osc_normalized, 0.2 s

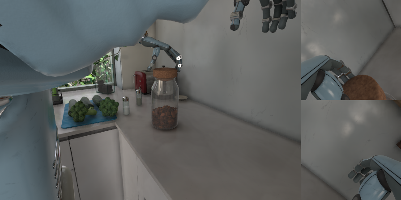R 548 -49 426, 0 0 -100, 100 0 0, 108, tips 16 23 126, 25 155 127, 7 155 127, -11 156 122, -28 156 103. L 547 335 286, -4 -4 -100, -91 42 2, 108, tips 17 -15 124, 26 -149 131, 7 -150 129, -12 -145 125, -28 -156 103. Camera 135 -313 380, 44 85 -31, 89 -46 -1

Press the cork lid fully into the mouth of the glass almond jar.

[0.001, 0.000, -0.002, 0.000, 0.000, 0.000, -1.00, 0.000, 0.000, 0.000, 0.000, 0.000, 0.000, 0.000, 0.000, 0.000, 0.000, 0.000, 0.000, 0.000, 0.000, 0.000, -0.050, 0.024, 0.202, 0.000, 0.000, 0.000, -1.00, -0.002, -0.040, 0.014, -0.008, -0.036, -0.020, -0.003, -0.020, -0.009, 0.000, -0.030, -0.009, 0.000, 0.000, 0.000]
